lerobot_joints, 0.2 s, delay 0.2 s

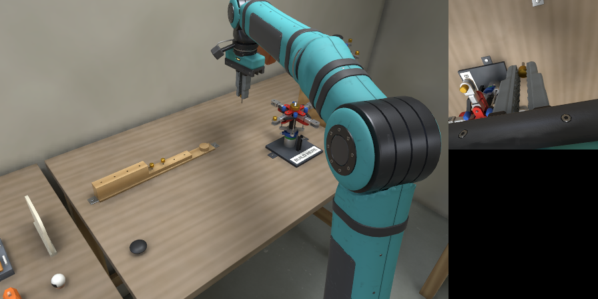R joints 25 6 86 1 89 66, 656 -273 1032, 0 1 -100, 100 -1 0, 10. Camera 0 378 1499, 60 -54 -59, -66 -76 2
{"j1.pos": 24.9, "j2.pos": 5.6, "j3.pos": 85.8, "j4.pos": 0.5, "j5.pos": 88.7, "j6.pos": 65.7, "grip.pos": 10}

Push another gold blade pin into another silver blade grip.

{"j1.pos": 33.8, "j2.pos": 8.5, "j3.pos": 82.8, "j4.pos": 0.2, "j5.pos": 88.6, "j6.pos": 56.1, "grip.pos": 0}
